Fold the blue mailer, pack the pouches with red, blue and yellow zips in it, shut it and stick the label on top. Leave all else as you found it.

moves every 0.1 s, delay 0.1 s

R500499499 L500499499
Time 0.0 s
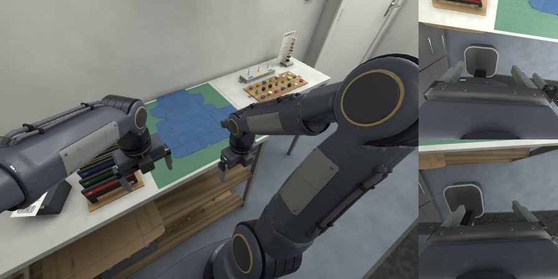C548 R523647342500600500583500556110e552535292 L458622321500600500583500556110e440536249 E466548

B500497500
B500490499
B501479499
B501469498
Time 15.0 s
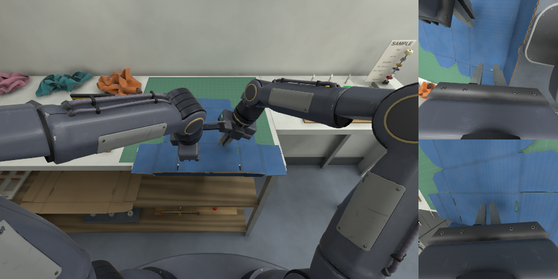C549 R510630360457590505590543495015e572546295 L487618340500596529500529404030e434534272 E500549

R514490554503507514508 L498506507484500500515
R514492555503507514500 L497512505486500500500
R515492556503508514508 L497521503489500500500
R515492556503508514500 L497534500494500500500
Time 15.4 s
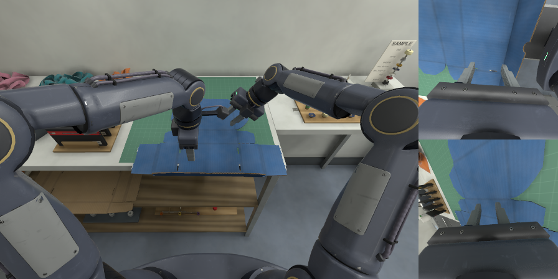C549 R516625383440579513578561487032e577556305 L486621343500600506500506400060e438537283 E500549

R515494554503507514506 L497541497e508507514
R513498550503507513500 L498528497
R510504545503506511504
R505515535502505508500 L499499499
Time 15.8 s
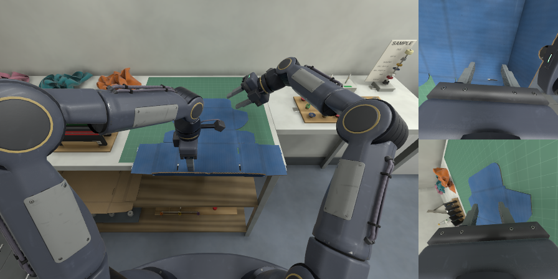C549 R522623404429567521565574483046e579572317 L485635342500600500500500400060e441540289 E500549

R500523525502504506500 L499499499
R498517513
R499506503501501501500
R500499499
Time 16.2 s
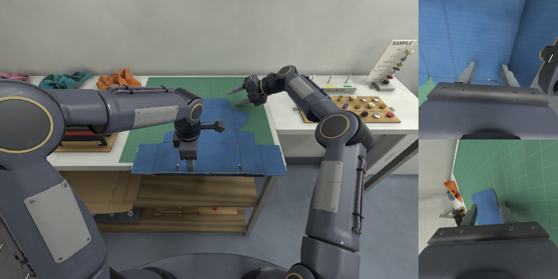C549 R524631418423558527554582481050e577585324 L485635342500600500500500400060e441540289 E500549

hold
hold
hold
hold
R499498498
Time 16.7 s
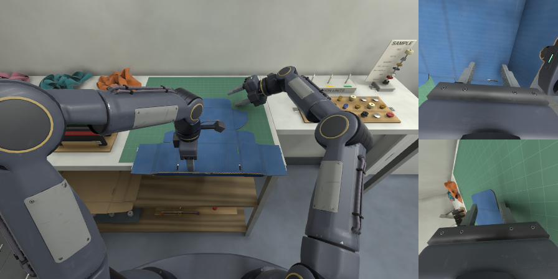C549 R524631418423558528554582481050e577585325 L485635342500600500500500400060e441540289 E500549

hold
L499499498
hold
hold
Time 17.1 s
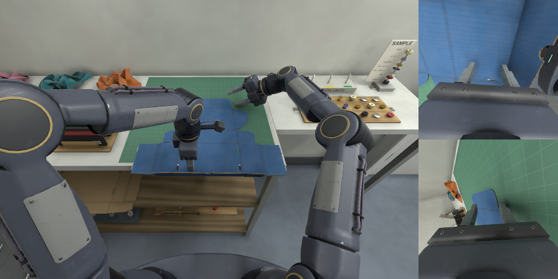C549 R524630418423558528554582481050e577584324 L485635342500600500500500400060e441539289 E500549

hold
L500504499500501500500
R501499499500501500500 L499507499
L499506499504501500500
R502499499 L499502500508501500500
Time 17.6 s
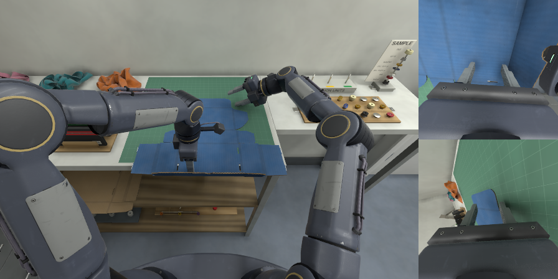C549 R524630418423558528554582480050e577584324 L485637342500600501499501400060e441540290 E500549

L500501499509500500500
R501499500500501500500 L499502499508500500500
L500502499505500500500
R499499499
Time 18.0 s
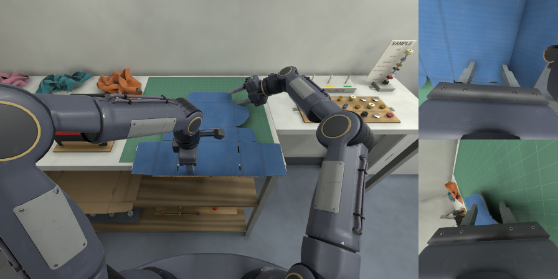C549 R524630418423558529554582480050e577584324 L485637342500599512499512401060e440538286 E500549

R492500499
R484499499
R479499499
R480499499
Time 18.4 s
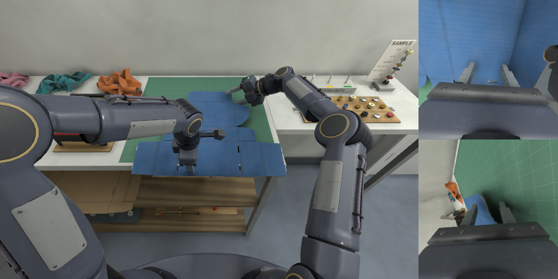C549 R521630418424557529554582480050e576584324 L485637342500599513499513401060e440538285 E500549

R489500499 L500504499496500499500
R496499499 L500505499491500500500
L500506499489500500500
R499498499501499500500 L500507499490500500500
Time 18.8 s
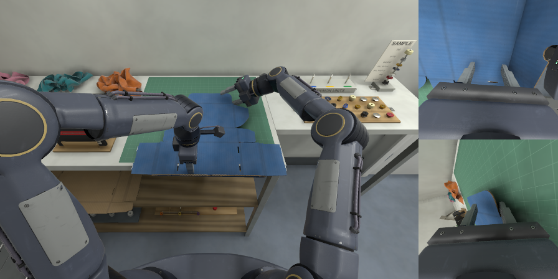C549 R516631418424558529554582480050e574583325 L485637342500600507499507400060e440539288 E500549

R498494496505494499500 L500506499494500500500
R496491493509489497500
R495487491511487496500
R494483490512486496500
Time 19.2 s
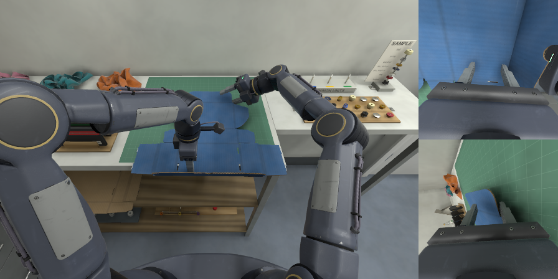C549 R515628417422558526558581493051e574583325 L485637343500600499499499400059e441540291 E500549

R494479488512486497500
R495477487511486497500
R495475485512486497500
R495476484512486497500
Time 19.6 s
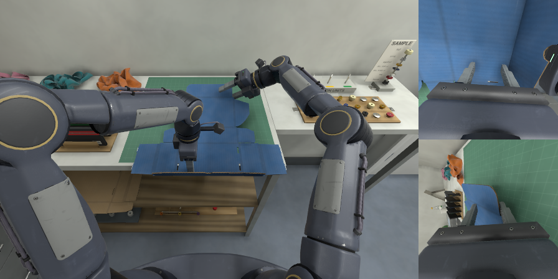C549 R514619412421558520561577520051e574580324 L485638343500600499499499400059e441540291 E500549

R496477481512486498500
R495479481511486498500
R495480479511486498500
R495480477512486499500
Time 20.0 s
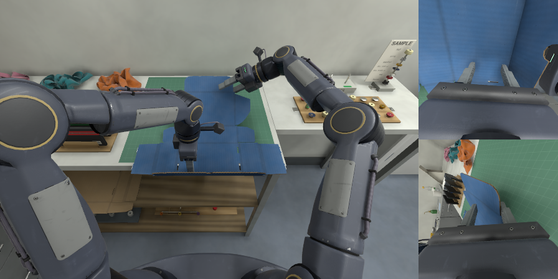C549 R513610406420558514557568545051e576575321 L485638343500600499499499400059e441540291 E500549

R496481475512486499500
R496483474511485499500
R496484473511485499500
R497485473511486499500
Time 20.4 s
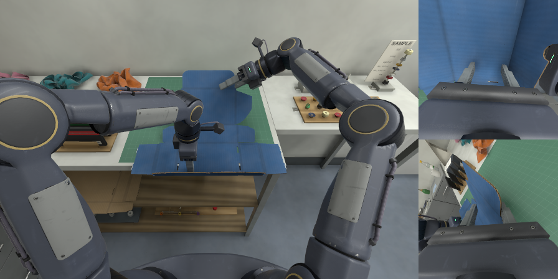C549 R513603398419557509548558566051e579569316 L485638343500600499499499400059e441540291 E500549

R499485472512486499500 L500506498
R500486472512486500500
R501487470513487500500
R501488469513489500500
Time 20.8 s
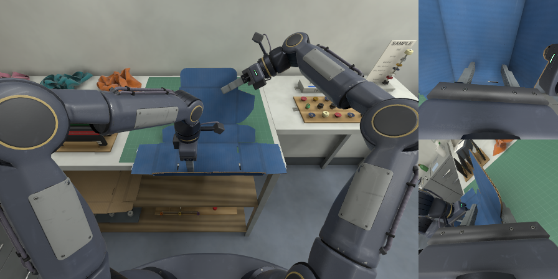C549 R513597386418557503533543584051e584564310 L485638343500600499499499400059e441540291 E500549

R501489467514489500500
R502491467514489500500
R502493466515489499500e516488474
R502495465515490499500
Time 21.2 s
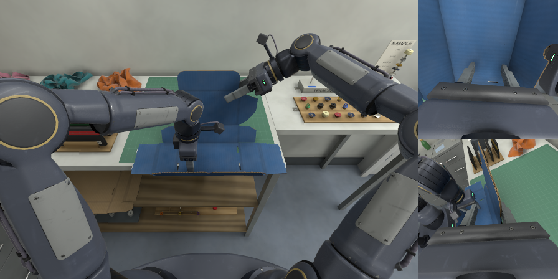C549 R513592373418557501518524595051e590558299 L485638343500600499499499400059e441540291 E500549

R502497465515490500500
R501499470513490500474
R501500485508493500500
R501501502503498500460
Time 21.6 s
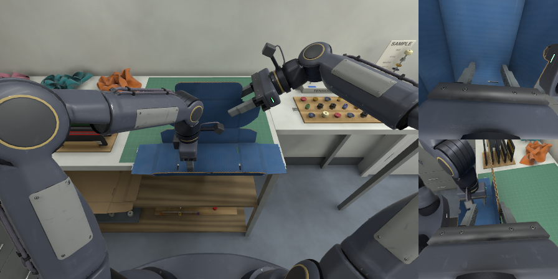C549 R514591359418557501503502600051e595553287 L485638343500600499499499400059e441540291 E500549

R501501511500500500460
R501502511500500500460
R501501506500500500463
hold
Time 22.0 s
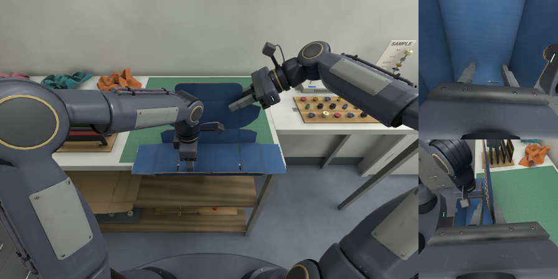C549 R514592362418557501501500600022e596555290 L485638343500600499499499400059e441540291 E500549

hold
hold
R499503498
R499505498
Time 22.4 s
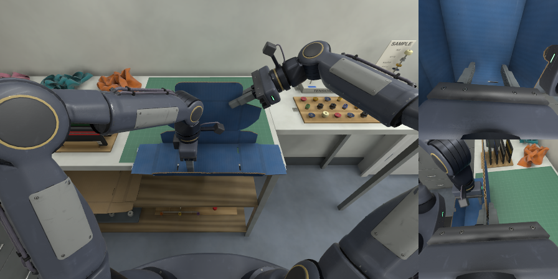C549 R515592362418557502501498600003e596555290 L485638343500600499499499400059e441540291 E500549

hold
hold
L490498500501496492484
L479490501504491484468
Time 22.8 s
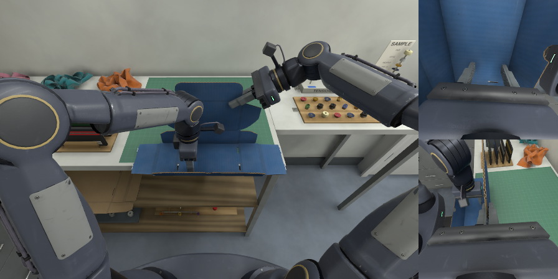C549 R515592363418557502501498600003e595555290 L485638343501600500500500400060e441540292 E500549

L469488503505488481500
L467492504506488481460
L465496506506488481460
L466496506507489482460
